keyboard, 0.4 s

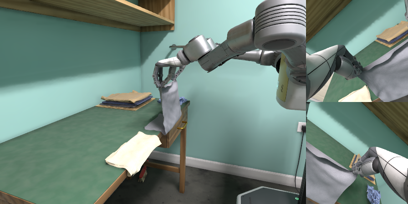R 115 144 1107, -30 95 11, -89 -32 32, 0, tips 18 50 134, 27 59 137, 7 55 136, -12 51 131. L 32 147 898, -29 95 13, 87 32 -38, 0, tips 17 -43 133, 26 -54 136, 6 -48 134, -11 -51 131. Base. Camera 1171, 0 25 97, 100 1 0

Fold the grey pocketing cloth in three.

R> a24 f18 w10 i1 j3 L> a25 f19 w10 i2 j3
